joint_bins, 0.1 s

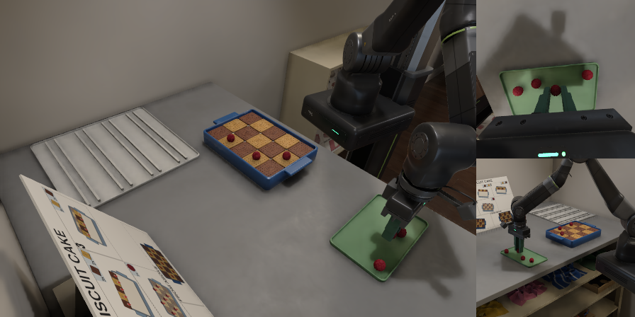R joints -60 49 80 0 50 -42, 383 440 894, 0 0 -100, 98 22 0, 21. Torso joints 487. Base. Camera 885 628 1419, -40 -66 -64, -87 49 4

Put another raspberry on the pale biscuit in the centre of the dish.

131 123 132 128 128 125 47 128 128 128 128
